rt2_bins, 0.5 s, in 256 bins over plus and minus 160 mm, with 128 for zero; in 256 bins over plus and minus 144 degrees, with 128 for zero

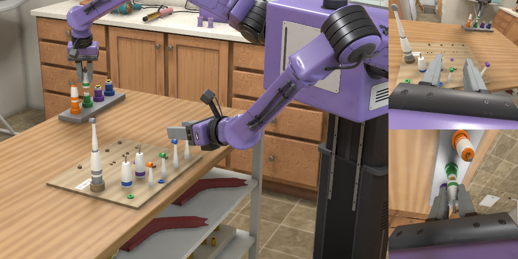R 349 -771 124, -12 -17 -98, 81 -59 0, 22. L 438 -134 162, 14 -96 -25, -99 -15 -1, 42. Base. Camera 1300 1019 742, -57 -73 -37, -79 62 0

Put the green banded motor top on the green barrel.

0 129 129 120 128 128 128 219 128 128 128 128 128 128 142 128 128 128
